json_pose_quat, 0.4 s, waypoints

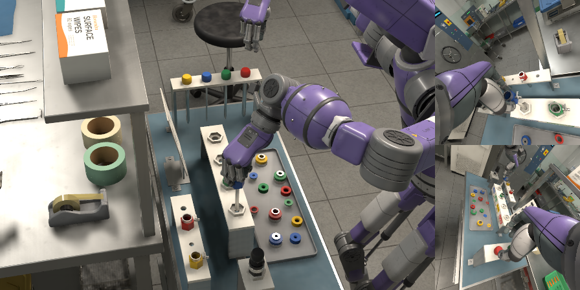R 375 -287 274, 0 0 -100, 56 83 0, 40, tips 15 19 125, 24 74 125, 6 74 125, -10 40 66. L 522 151 220, 0 0 -100, -86 -50 0, 13, tips 15 -27 124, 15 -66 125, 7 -44 66, -10 -41 59. Base. Camera 773 1155 1268, -15 -72 -68, -98 19 1
{"right": {"position": [0.375, -0.287, 0.274], "rotation": [0.001, 0.295, 0.956, -0.002], "gripper": 0.040, "thumb": [0.015, 0.019, 0.125], "index": [0.024, 0.074, 0.125], "middle": [0.006, 0.074, 0.125], "ring": [-0.010, 0.040, 0.066]}, "left": {"position": [0.522, 0.151, 0.220], "rotation": [0.002, -0.867, 0.499, 0.001], "gripper": 0.013, "thumb": [0.015, -0.027, 0.124], "index": [0.015, -0.066, 0.125], "middle": [0.007, -0.044, 0.066], "ring": [-0.010, -0.041, 0.059]}, "base": [0.000, 0.000, 0.000]}

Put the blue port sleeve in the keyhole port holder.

{"right": {"thumb": [0.015, 0.020, 0.125]}, "left": {"position": [0.521, 0.151, 0.186], "gripper": 0.000, "thumb": [0.016, -0.033, 0.123], "index": [0.016, -0.060, 0.124]}}
